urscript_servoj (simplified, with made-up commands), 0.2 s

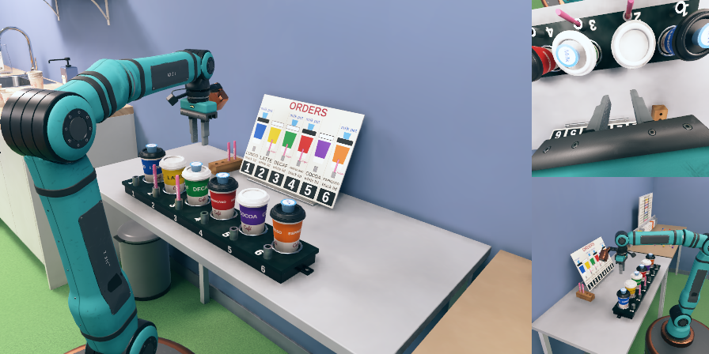R joints -48 -14 105 0 90 20, 357 334 195, 0 0 -100, -48 88 0, 35. Base. Camera 60 -871 572, 37 85 -37, 92 -39 2
servoj([-0.8452, -0.2502, 1.8261, -0.0002, 1.5673, 0.3434])
rq_move(173)
set_base([0.000, 0.000, 0.0000])

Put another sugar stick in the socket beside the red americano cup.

servoj([-0.8571, -0.1229, 1.7356, 0.0000, 1.5228, 0.3116])
